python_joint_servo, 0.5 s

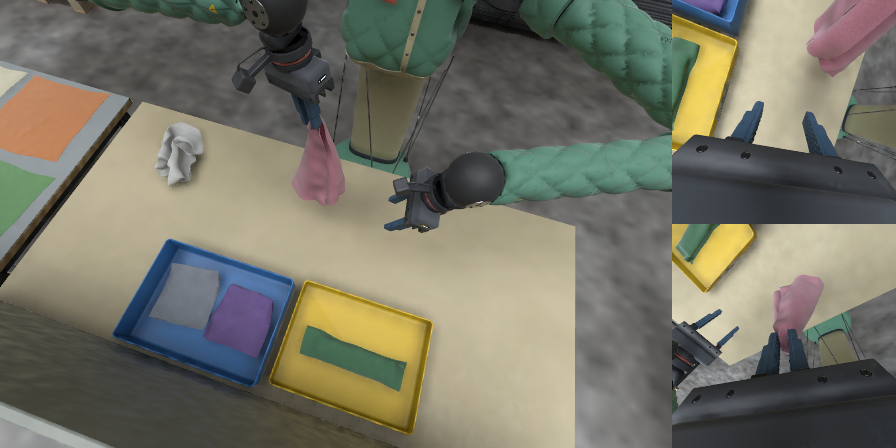R joints 96 44 -77 122 104 -90 -78, 613 -72 400, 0 21 -98, -36 -91 -19, 13. L joints 90 54 -90 119 101 -66 -20, 670 133 248, 0 -44 -90, -99 -11 6, 56. Torso joints 718. Base. Camera 988 84 847, -39 -9 -92, -31 95 4
right.servo_j([1.668, 0.762, -1.339, 2.135, 1.815, -1.575, -1.366])
right.gripper.move(0.013)
left.servo_j([1.566, 0.950, -1.578, 2.086, 1.763, -1.147, -0.357])
left.gripper.move(0.056)
torso.move(0.718)
base.move(0.000, 0.000, 0.000)

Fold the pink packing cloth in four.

right.servo_j([1.578, 0.811, -1.372, 2.187, 1.721, -1.524, -1.422])
right.gripper.move(0.007)
left.servo_j([1.606, 0.886, -1.636, 2.047, 1.707, -1.214, -0.218])
left.gripper.move(0.051)
